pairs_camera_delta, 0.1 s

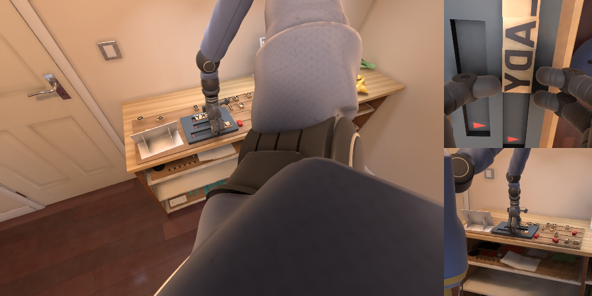R -39 -105 945, 4 63 77, 36 72 -60, 38, tips 0 -31 158, 15 29 160, -15 29 160. Base. Head -59 51. Camera 708, 0 -63 -78

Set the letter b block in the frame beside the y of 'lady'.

position x=-2 y=-10 z=-9 rotation rx=-0.1 ry=+0.9 rz=+1.5 thumb thumb_x=+0 thumb_y=+1 thumb_z=+0 index index_x=+0 index_y=+0 index_z=+0 middle middle_x=+0 middle_y=+0 middle_z=+0 | base forward=+0 left=+0 turn_left=+0.0 | head pan=+0.1 tilt=+0.0
